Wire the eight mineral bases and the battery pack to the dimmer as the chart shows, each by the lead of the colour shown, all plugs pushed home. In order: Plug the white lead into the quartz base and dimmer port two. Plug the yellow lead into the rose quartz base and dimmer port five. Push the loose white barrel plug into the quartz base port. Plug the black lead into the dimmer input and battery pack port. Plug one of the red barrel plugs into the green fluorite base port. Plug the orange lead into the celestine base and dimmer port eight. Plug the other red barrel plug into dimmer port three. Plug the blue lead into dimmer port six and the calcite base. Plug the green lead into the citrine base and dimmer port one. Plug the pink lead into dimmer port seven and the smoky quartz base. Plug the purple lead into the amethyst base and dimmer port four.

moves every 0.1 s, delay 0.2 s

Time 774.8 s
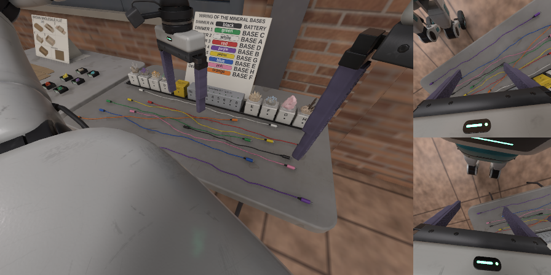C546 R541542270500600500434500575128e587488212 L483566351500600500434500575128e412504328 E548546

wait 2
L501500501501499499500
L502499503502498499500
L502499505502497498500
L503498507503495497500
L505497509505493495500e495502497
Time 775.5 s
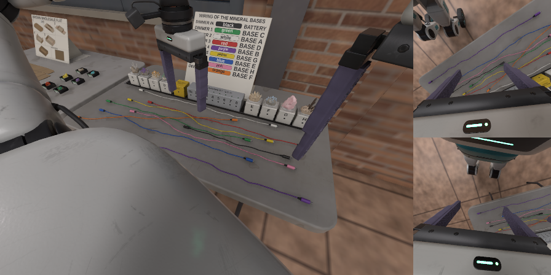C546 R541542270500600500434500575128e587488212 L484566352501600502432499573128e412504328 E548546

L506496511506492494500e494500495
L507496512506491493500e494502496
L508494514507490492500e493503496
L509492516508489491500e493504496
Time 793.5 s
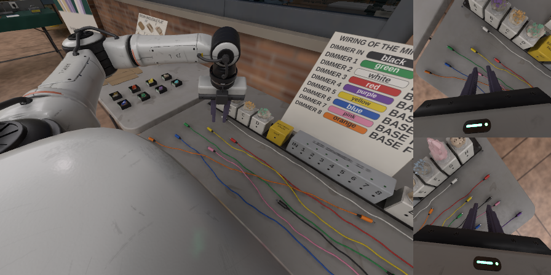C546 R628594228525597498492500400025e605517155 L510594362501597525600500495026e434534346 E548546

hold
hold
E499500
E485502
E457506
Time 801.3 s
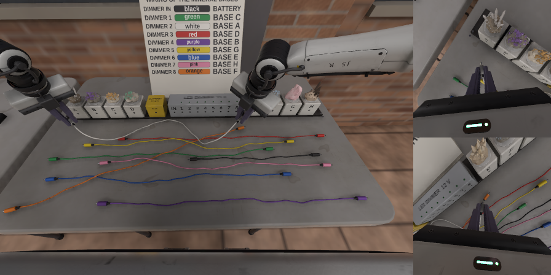C553 R526605351493595530574525438011e592518294 L377605348479596520574502567011e369536263 E500553

R449500496502481502500e473504510 L484501496496519503500
R450500496502481503500e473505509 L487504499497518503500
R452500497502481503500e474508508 L491508503497518504500
R456503498502481502500 L495512507497518504500
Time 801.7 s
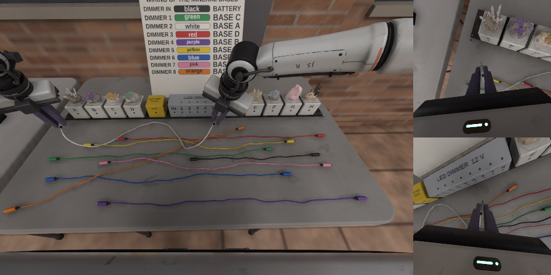C553 R504605349483594528588528461011e580520299 L369605345481596521590508543011e367535258 E500553

R466510504502482502500 L499514510497518503500
R477517510501484502500 L500514510497517503500
R488518512501488502500 L501511508498513502500
R496515510501492501500 L500507506499508501500
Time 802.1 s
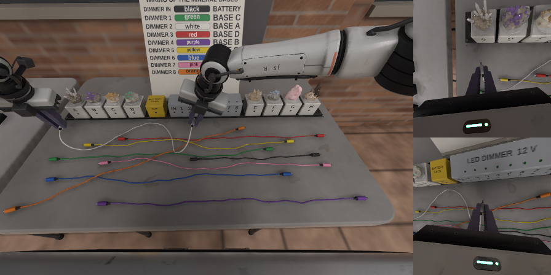C553 R485607349473593524595531489011e569525302 L367610348482596521598515516011e368537259 E500553

R500508506501496501500
hold
hold
hold
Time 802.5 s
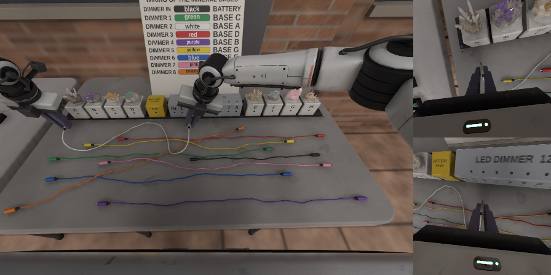C553 R482613353468592521595532502011e566532303 L367613350483596522599517503011e369538262 E500553

R500501504 L500501504
R500502508 L500502508500501500500
R499503514 L499504514
R498504520 L499505520
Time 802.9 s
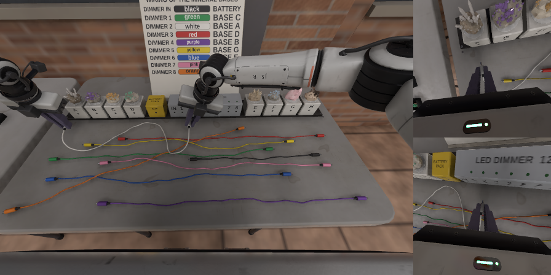C553 R482614354468592521595533502011e566532303 L367613351483596522599517503011e369538263 E500553

R498505522 L499505522
R499505520501499500500 L499504521e514500521
R500502517 L499502517
R499500514 L499500514
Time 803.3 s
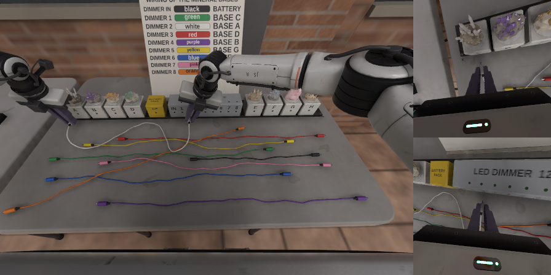C553 R481615362468592520595533502011e561536303 L366615359483596521599517502011e374539270 E500553

R499500513 L500501512
R500499513 L500500512
R499498515501501500500 L500499515501500501500
R499498518 L500499517
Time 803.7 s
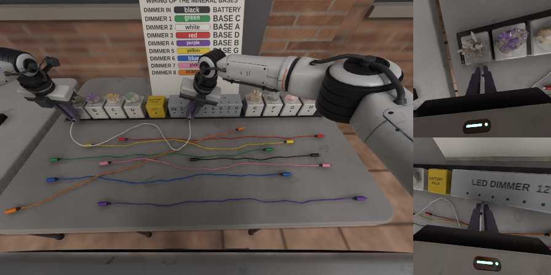C553 R481617368468593520595532503011e556539304 L366617365483596521599517502011e379540277 E500553

R499498518 L500499517
R499498516 L500498514
hold
R499498514 L500498513
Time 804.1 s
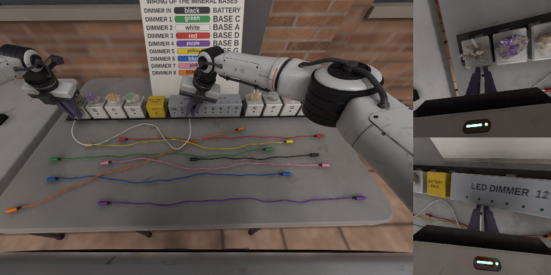C552 R481617370469594517595531502011e550541304 L366617368483597518599517502011e383541282 E500553

R499499511 L500499509
R499499507 L500499505
R499499504 L500500502
R499500501 L500500500
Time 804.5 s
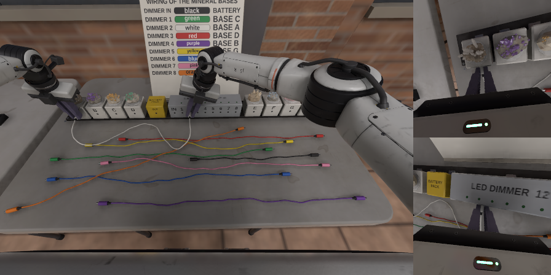C552 R481617370469593518595531502011e551540304 L366617367483597518598517502011e383541281 E500553

hold
hold
R499499501501500501510 L500500500501500500510
R499499501501500501508 L500500500501500500508
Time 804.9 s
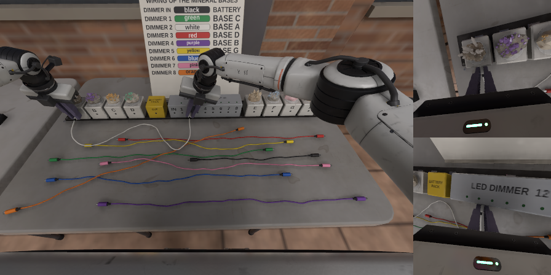C553 R481617369469593520595532502011e554539303 L366617366482596521598518502011e380540278 E500553

hold
R500500500500500500500
hold
hold
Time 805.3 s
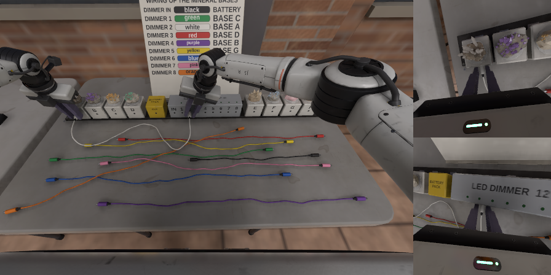C553 R481617369468592521595532502021e555539303 L366617366482596522598517502021e380540277 E500553

R500500500
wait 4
R501497499 L501496498
R502492496500500500507 L501492496500500500507
R504484492500503499500 L501487493500497500500
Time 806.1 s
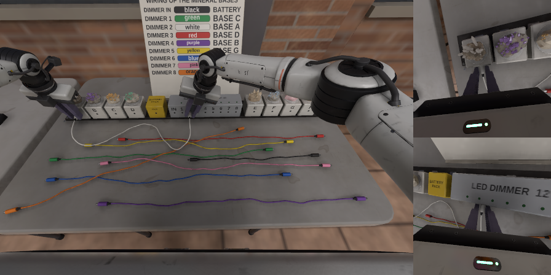C553 R481617369468592521595532502019e555539303 L366617366482596522598517502019e380540277 E500553

R505478488499506498500 L502484491500494499500
R506474485499511498500 L501483490501489499500
R507473483498515497500 L500483489502485499500
R513477484497517496500 L500483489502483499500
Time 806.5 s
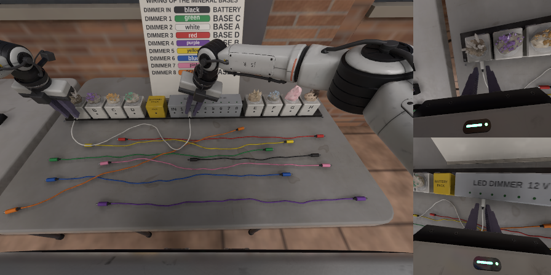C553 R483609365471593522595531496024e559534304 L367611363482596522598517509026e377538274 E500553

R521485487497517496500 L499484490502482499500
R531493490498518496500 L501485490502482499500
R538499492498518496500 L502486490502482500500
R540501492497518497500 L505490490502482499500
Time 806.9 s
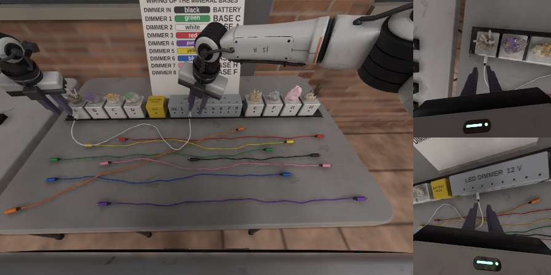C553 R488601359481595525593526474026e564523303 L366604359478596520594515531026e374535271 E500553

R541503492497518496500e518489494 L509496490501482499500
R541502493497518496500e516489494 L512500489501482499500e500497500
R541502492497518496500 L515501489502482499500
R541502492497517496500 L516501489502482499500
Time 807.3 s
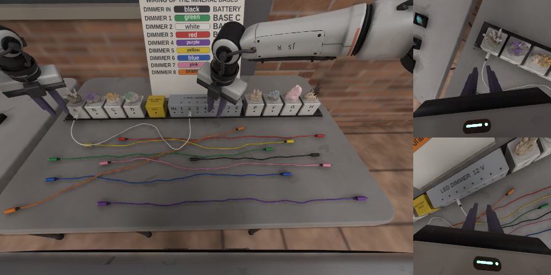C553 R505600356493596526583520448026e573517301 L369599354474595516582513556026e373534269 E500553

R541502492497517496500 L515503489502482499500
R540502492498518496500 L515503490502482499500
R540502491498518495500 L516502489502482499500
R541501491497518495500 L517502489502482499500
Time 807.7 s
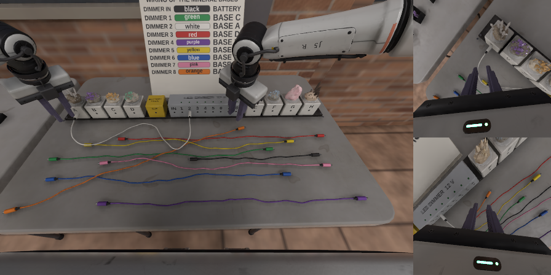C553 R526601352506597522564513425026e581514298 L376600349471595511560509579026e373533269 E500553

R540501492497518496500 L516503489502481499500
R540502491498518496500 L516503489501481499500
R540502491498518496500e513496493 L516502489501482499500
R540502491497518496500e512496493 L516502489502482499500
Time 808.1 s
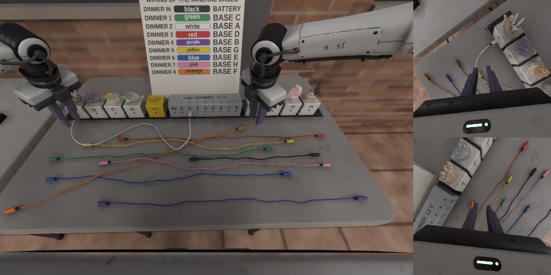C553 R544602348518597516542507409026e588513295 L383601344470595506536505593026e374534270 E500553

R539501491498517496500 L516503489502482499500
R537503491498516496500 L515504490502483499500
R533505493498515497500 L513506491502485499500
R523510495498511498500 L509511494501490500500
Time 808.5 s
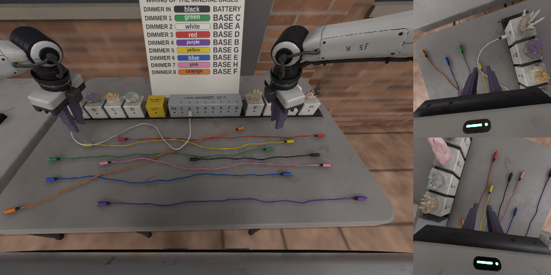C553 R561603344526596507516503401026e594512291 L390602339470595501509502600026e375535272 E500553

R513514497499506498500 L506514496500494500500
R506513499 L503513498
R501509500 L500509500
L500505500
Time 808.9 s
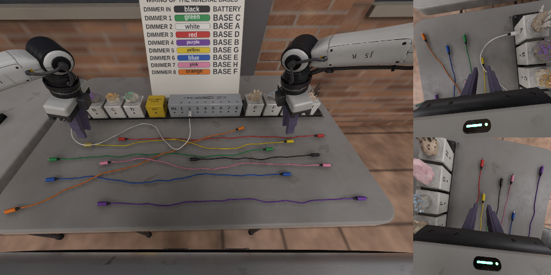C553 R570607342529596501502500400026e598514290 L394607337470595498495500600026e376537273 E500553

L500502500
R500500500
hold
R501501500500500500496
R504503499 L497503500
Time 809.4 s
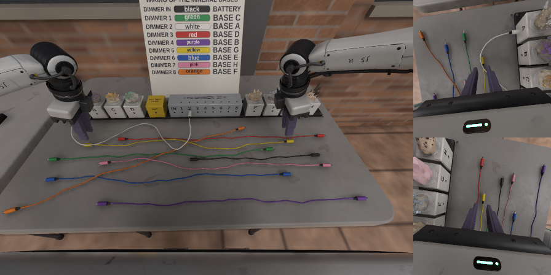C553 R570609342530596501502500400026e597515291 L394609337470596498495500600026e376538273 E500553

R510506498 L493508501500501500500
R518510498500499500500e514512494 L489515501
R524514498e518514491 L486521501501502500500
R526518497500499500500e516511491 L487524501
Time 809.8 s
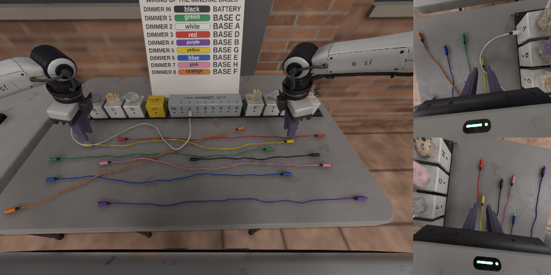C553 R573611341530595501503500400022e599516290 L392612337471596498496501600026e376538273 E500553

R523521497500498500500e512510493 L490525500500502500500
R517522498e508512497 L494521501e500504500
R510521500e505516499 L497515501
R505516501500500500500e503515500 L498509500
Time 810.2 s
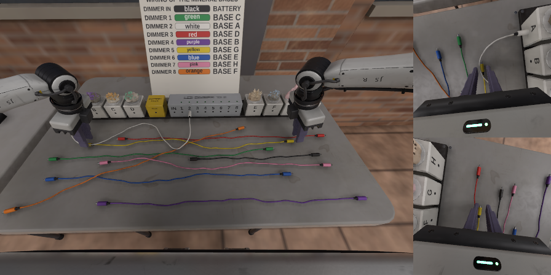C553 R584619340529596501505500400022e606521286 L387622337470596499499501600026e375541271 E500553

R501511501e500510501 L499506499
R497505503e498506502
R494502503e496502503
R491501502e495501504
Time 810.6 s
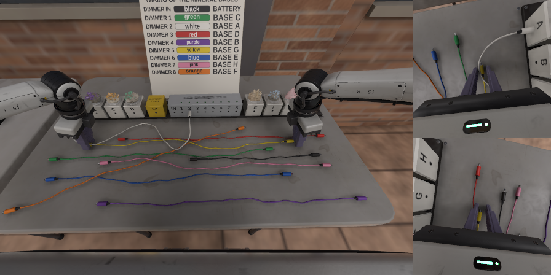C553 R586625340530596501505500400022e607527286 L386625337470596500499500600026e375542272 E500553

R488501501e494502505
R488501500e493499505
R487501499e494499504 L500501500
R489501499
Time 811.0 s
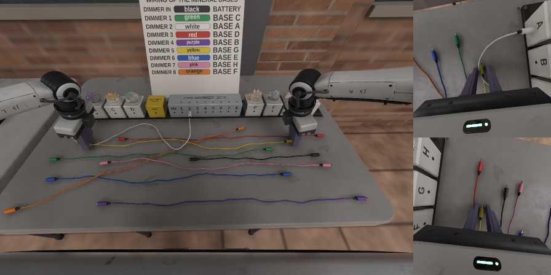C553 R582626342530595501505500400022e605528288 L386626337470596500499500600026e375542272 E500553

R493501500
R496501500
hold
hold
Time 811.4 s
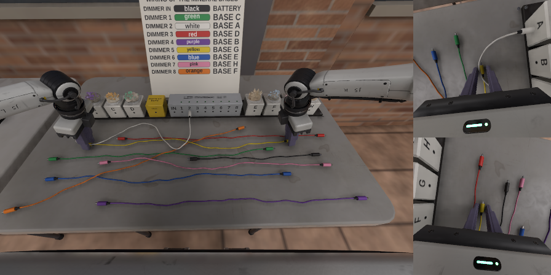C553 R579625341530595501505500400022e603527289 L386625337470596500499500600026e375542272 E500553

R499501499500499500478 L500500500500500500474
hold
hold
hold
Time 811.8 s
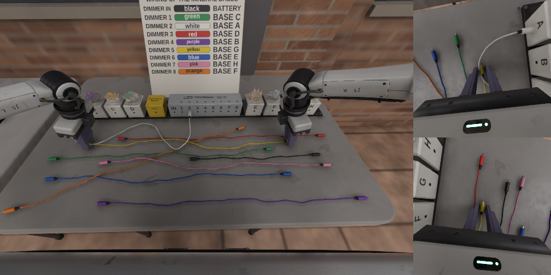C553 R578625341530595502505500400018e603527290 L386625337470596500499500600026e375542272 E500553

hold
hold
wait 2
R501497501 L501495501
R501492501500499500500 L502489501500501500500
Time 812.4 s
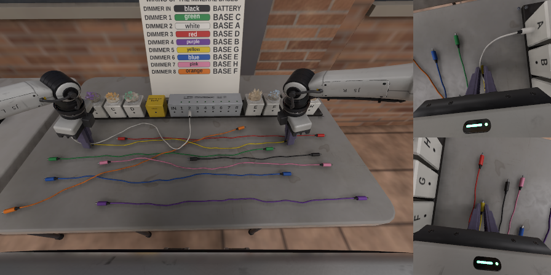C553 R578625341530595502506500400011e603527290 L386625337470596500499500600011e375542272 E500553

R501486501500496500500 L506477502500505500500
R500482501500492500500 L511468503500509500500
R500482502500488500500 L520466505500512500500
R501484503500485500500 L528469508500515500500
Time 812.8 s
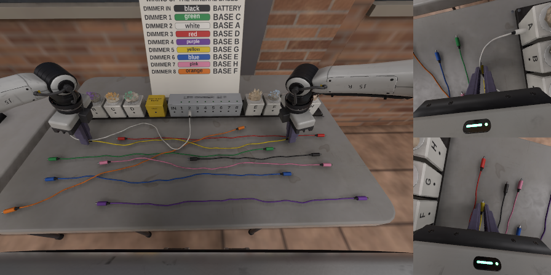C553 R578621341530595503510500401011e604526289 L388618338471596502504500600011e375540271 E500553

R501486503499484500500 L538479510500517500500e510491514
R500485503500483500500 L546490510499517500500e514494518
R500485503500483500500 L551496509500517500500e517498520
R501486503500484500500 L554498507500517500500e519499521
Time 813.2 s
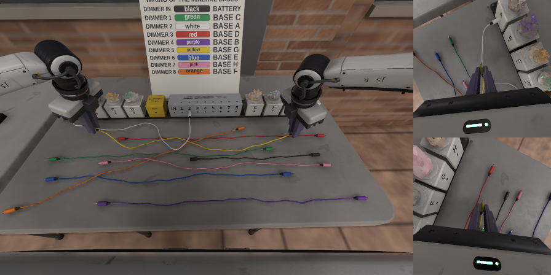C553 R579614343528595509532500405011e607522286 L402607342471595508527500596011e377537274 E500553

R501488504500484501500 L554498507500517499500
R502490506500483500500 L554498506500517499500
R504492509500483500500 L554498505500517499500
R507495511500483500500 L554500505500517499500
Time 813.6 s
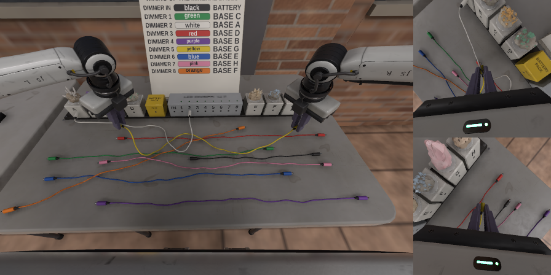C553 R579607344524596517556500417011e611519282 L425605345474595515551500586011e385535283 E500553

R509497511500483500500e507498493 L555499506500518499500
R511498510500483500500 L553499506500517500500
R511498509501484501500 L553500505500517500500
R512499507501484501500 L554500504501517499500
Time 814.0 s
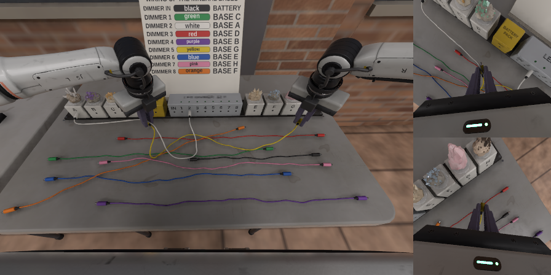C553 R582606349519596522576500434011e614519279 L449605347479596521572500569011e397536292 E500553

R511499507500483500500 L554498504501517499500
R509501507500483499500 L553498505500517500500
R506505508500483500500 L554499505500517500500
R503508508500483500500 L554500504501517499500
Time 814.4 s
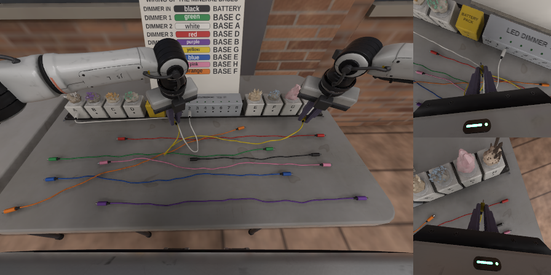C553 R587605352513596527590500456011e618520274 L473605349486596526588500548011e412536300 E500553

R500510509500483500500 L554501504501518499500
R499512509501483500500 L551502506501518499500
R498512508501484501500 L544509510500518498500
R499511507500486500500 L527517515501515499500
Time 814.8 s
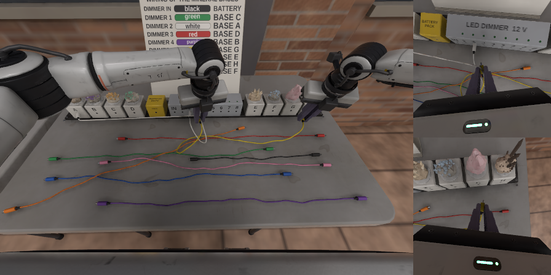C553 R588609356506596529598500480011e619523273 L494606351491595528597502525011e430537303 E500553

R499508506500489500500 L512519515501511499500
R498505504500493500500 L502515512500507499500
R500502501500496500500e499498501 L499509507500504499500
hold
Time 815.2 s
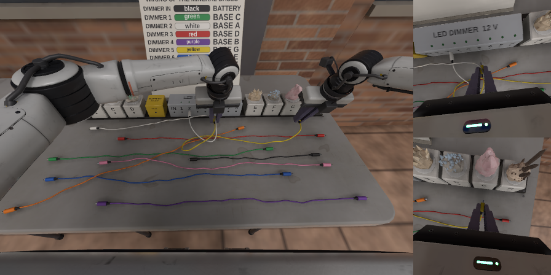C553 R587613359500596530600500500011e619526274 L506612357498596530600500504011e440540304 E500553

hold
R500500500
hold
hold
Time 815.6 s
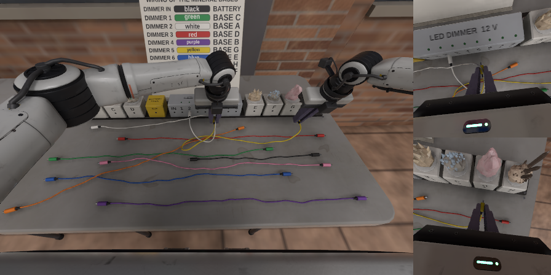C553 R587614359499596530600500502011e618526275 L506614358500596530600499502011e439541304 E500553

hold
L500500500500500501500
R500500501
R500501504 L500501503
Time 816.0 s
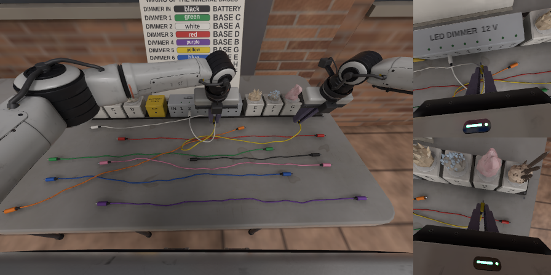C553 R587614359499596529600500502011e618526275 L505614358500596530600500502011e439541304 E500553

R499503508 L499503508
R499505513 L499506513
R499506517 L500506517
R499504517501500500500 L500505517
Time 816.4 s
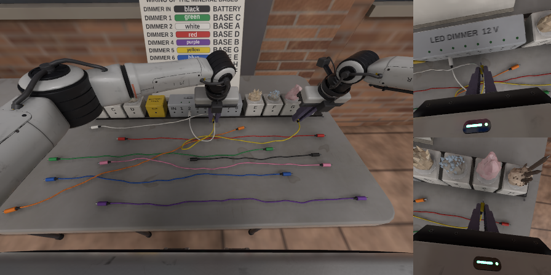C553 R587615362499596529600500502011e617526276 L505615360499596529600500502011e440542304 E500553

R499502515 L500503514501500500500
R500500513 L500500513
R500499512 L499499512
R499499514 L499498514
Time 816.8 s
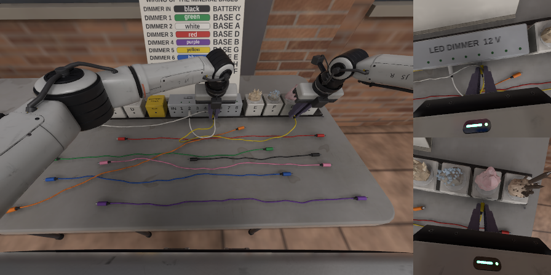C553 R587616369499596530600500502011e613528281 L505617367499596529600500502011e445543303 E500553

R499498517 L499497517
R500498517 L499497518
R500497515 L499497515
hold
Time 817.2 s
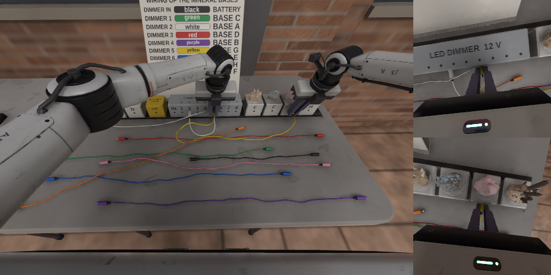C552 R587617372499596527600500502011e609530285 L505617370499596527600501502011e450543303 E500553

R500498513 L499497514
R500498509 L499498510
R500499505 L499499506
R500500502 L499499503
